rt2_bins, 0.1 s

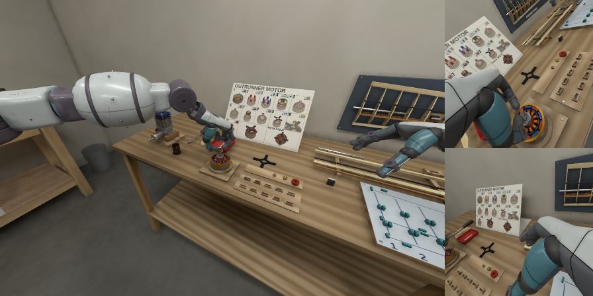R 774 -146 177, -18 65 -74, 97 26 -1, 119, tips 21 -14 152, 30 130 154, 6 130 155. L 719 305 88, -2 -5 -100, -87 50 -1, 5, tips 24 -39 134, 27 -73 136, 9 -56 80. Base. Head 29 32. Camera 254 43 435, 74 40 -54, 48 -88 0

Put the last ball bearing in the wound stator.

0 128 128 128 128 128 128 0 128 128 128 128 128 128 128 128 128 128 128 126 128 128 128 255 128 128 128 128 128 128 128 128 128 128 128 128 128 128
